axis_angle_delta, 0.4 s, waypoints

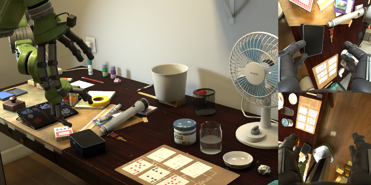R 428 -519 417, 29 9 -95, -43 -87 -22, 126, tips 18 -74 147, 18 74 147, -18 74 147, -18 -74 147. L 358 -146 152, 44 34 -83, 66 50 56, 92, tips 18 54 147, 18 -54 147, -18 -54 147, -18 54 147. Camera 657 -1583 731, -5 94 -34, 100 3 -6

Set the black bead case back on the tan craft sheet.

done
